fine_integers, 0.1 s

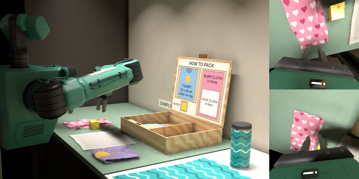R 559 194 95, 4 16 -99, 30 -95 -14, 30. L 416 274 91, 4 -1 -100, -58 -82 -1, 30. Base. Camera -422 -1380 493, 60 78 -15, 79 -61 0
55930,19375,9477,-29560,-4419,-950,3040,41565,27372,9064,-29942,9484,-586,3036,0,0,0

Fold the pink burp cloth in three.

55099,19558,9469,-29289,-5566,-934,3041,41854,28235,9058,-29757,10721,-617,3036,16,13,4
